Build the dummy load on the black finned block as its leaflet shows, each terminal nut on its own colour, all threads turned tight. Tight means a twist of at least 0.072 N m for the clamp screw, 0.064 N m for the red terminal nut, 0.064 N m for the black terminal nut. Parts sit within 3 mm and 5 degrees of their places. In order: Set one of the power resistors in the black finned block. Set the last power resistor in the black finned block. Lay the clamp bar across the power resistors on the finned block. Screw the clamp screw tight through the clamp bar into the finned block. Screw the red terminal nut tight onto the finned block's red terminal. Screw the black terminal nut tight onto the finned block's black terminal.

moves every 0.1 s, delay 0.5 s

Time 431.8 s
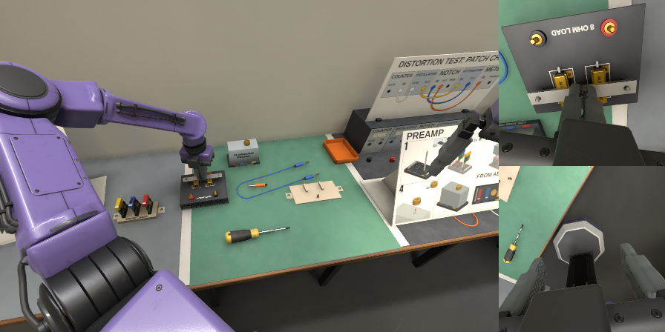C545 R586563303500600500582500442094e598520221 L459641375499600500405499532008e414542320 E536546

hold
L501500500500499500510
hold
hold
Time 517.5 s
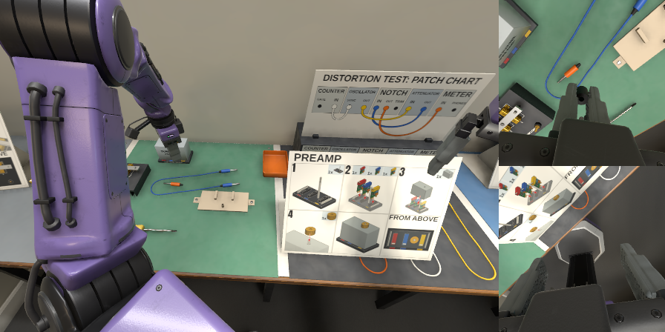C545 R586563304500600500582500442094e598520222 L441619376501600500555500416015e459515311 E536546

B500500523
R501500499 L502500500 B500500511
R502500498
hold
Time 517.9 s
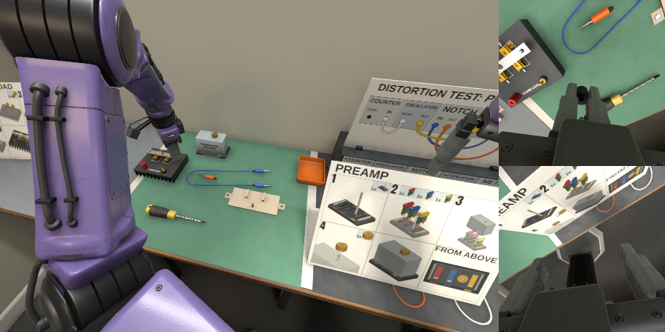C545 R586563304500600500582500442094e598520222 L441619377500600500555500416015e459515311 E536546

R501500499
hold
L500500500
hold
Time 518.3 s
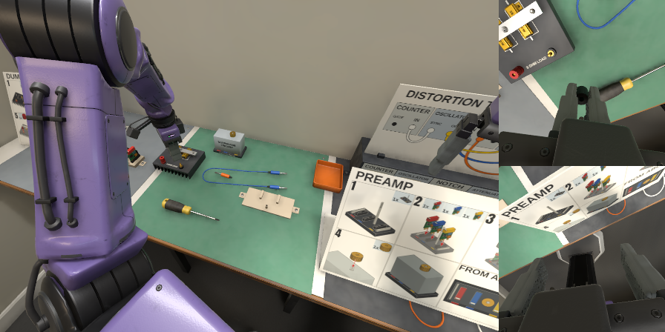C545 R586563303500600500582500442094e599520221 L442619377500600500555500416015e460515311 E536546

hold
hold
L499501501500487500500
L498504503500472500500
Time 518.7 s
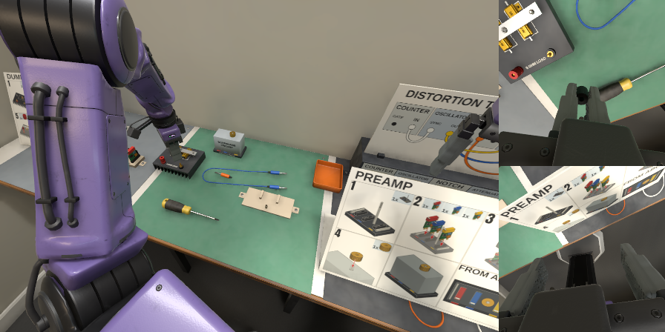C545 R586562303500600500582500442094e599520221 L442619377500600500555500416015e460515311 E536546

L498506505500457500500
L498507507500449500500
L498507507500445500500
L497508507500444500500e521514512
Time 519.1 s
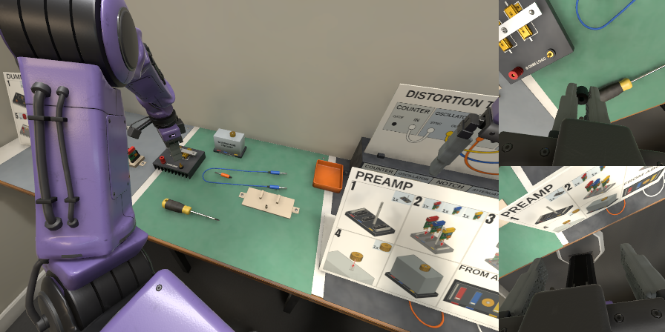C545 R586563303500600500582500442094e598520221 L442619377500600500555500417015e460515311 E536546

L497508506500443500500e521515512
L497508507500443500500e519516512
L497508507500443500500e516515511
L497508507500443500500e514515510
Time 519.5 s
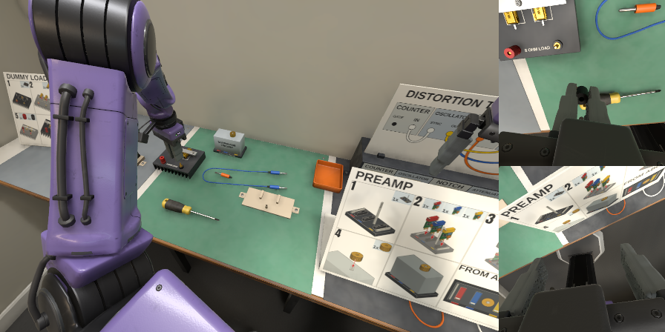C545 R586563303500600500582500442094e598520221 L441622379500600500593500464015e466519315 E536546

L497508507500443500500e513515510
L497508507501443500500e512515509
L498508507501443500500e510515509
L497507507500443500500e509515509
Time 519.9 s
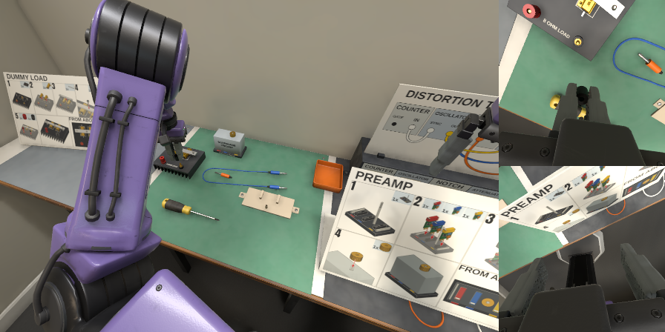C545 R586563303500600500582500442094e598520221 L440624381500600500597500525015e473524319 E536546

L497507506500443500500e508515509
L497507507500443500500e507514509
L497508507501443500500e506514508
L498508507500443500500e505514508
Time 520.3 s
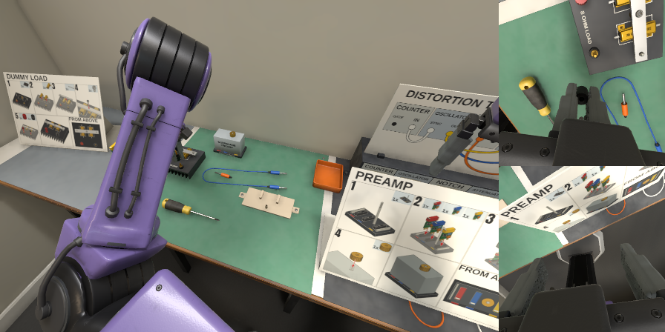C545 R586563303500600500582500442094e599520221 L439627384500600500558500582015e477530323 E536546

L497508506500443500500e504514507
L497508506500443500500e503513507
L497508507501443500500e503513507
L497508507500443500500e502513507
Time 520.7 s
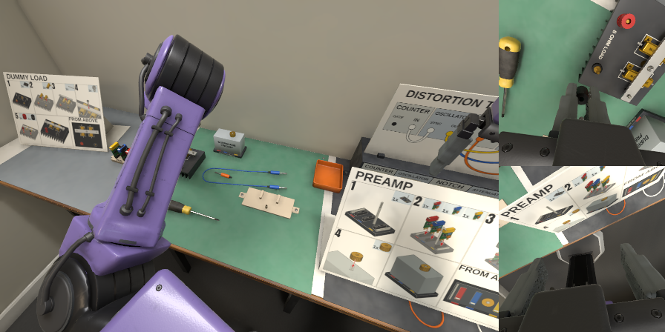C545 R586563303500600500582500442094e599520221 L438630386500600500491500600015e480535326 E536546

L497507507500443500500e502513507
L497507506500445500500
L498506505500454500500
L499505504500465500500
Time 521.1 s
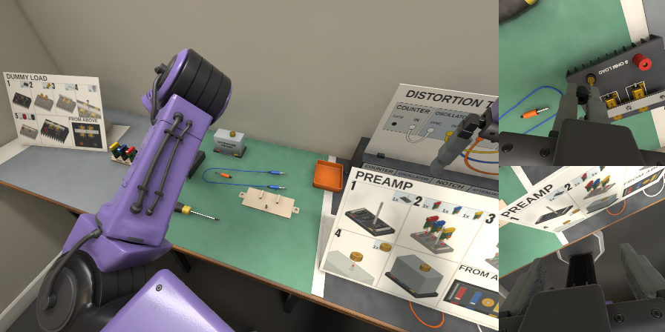C545 R586562303500600500582500442094e598520221 L437633388500600500428500570015e481540329 E536546

L500503502500480500500
L500501501
hold
hold
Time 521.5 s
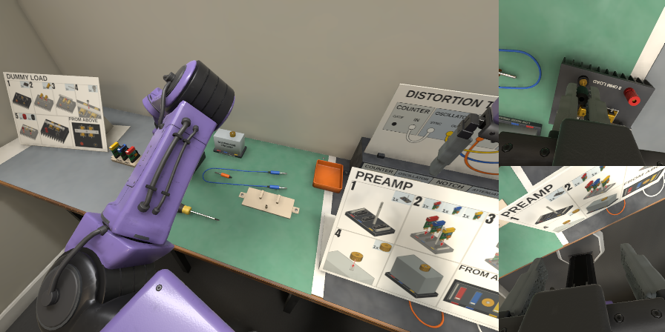C545 R586563303500600500582500442094e598520221 L436636391500600500400500507015e481544331 E536546

hold
L500504500
L500509500
L500512500
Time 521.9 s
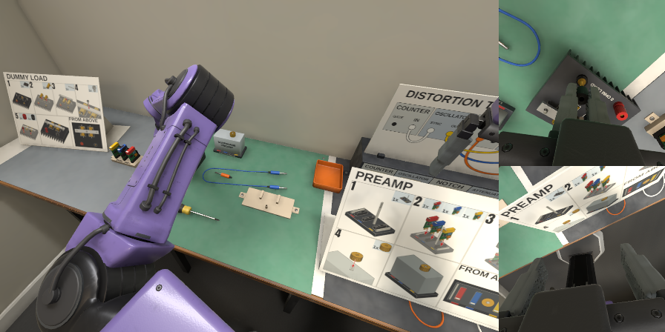C545 R586563303500600500582500442094e599520221 L436637392500600500401500483015e481545332 E536546

L500510500
L500510500
L500510500500499500500
L500508500
hold
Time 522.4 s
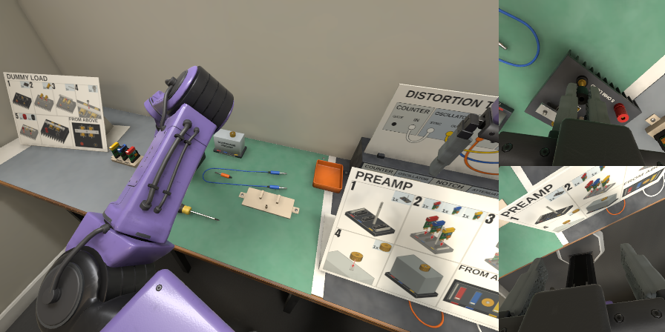C545 R586563303500600500582500442094e598520221 L436639392500600500401500484015e481546332 E536546

hold
L500502500500510500500e503503500
L500502500500523500500
L500502500500542501500
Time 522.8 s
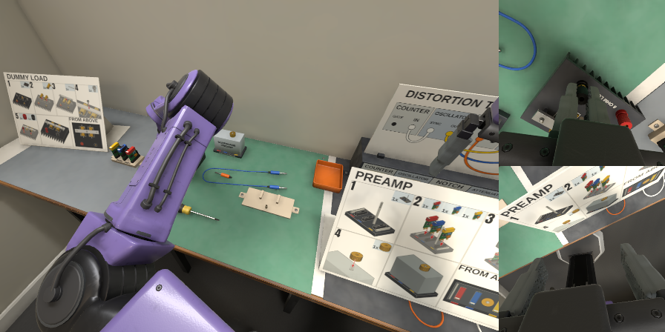C545 R586563303500600500582500442094e598520221 L435642392500600500401500483015e480548333 E536546

L500502500500555500500
L500502500500564500500e496495499
L500501500500567500500
L500501500500568500500e495495499
L500501500500569500500
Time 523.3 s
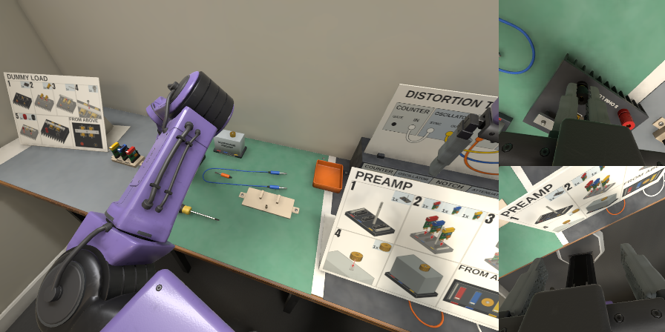C545 R586563303500600500582500442094e598520222 L435642392500600500400500499015e480548333 E536546

L500501500500568500500e492494500
L500501500500568499500
L500501500500568499500e491493500
L500501500500568500500
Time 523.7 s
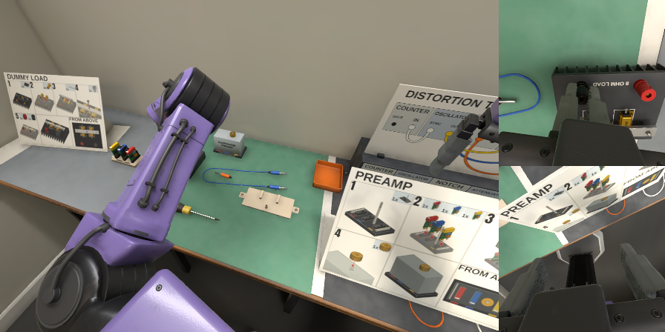C545 R586563303500600500582500442094e598520222 L436642392500600500427500569015e478545333 E536546

L500501500500567500500
L500501500500567500500
L500501500500567500500e486493500
L500501500499568500500
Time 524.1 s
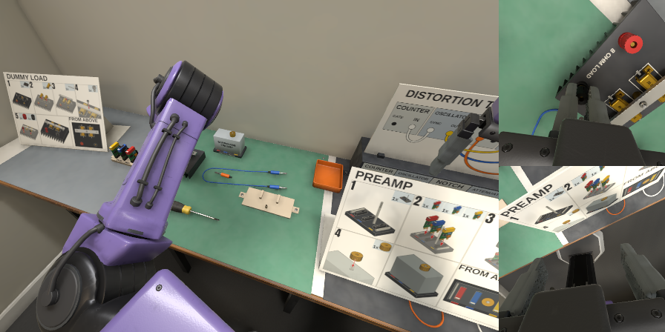C545 R586562303500600500582500442094e598520221 L435642392500600500503500600015e475543333 E536546

L500501500499567500500
L500501500499568500500e484493499
L500501500500567500500
L501501500500567500500
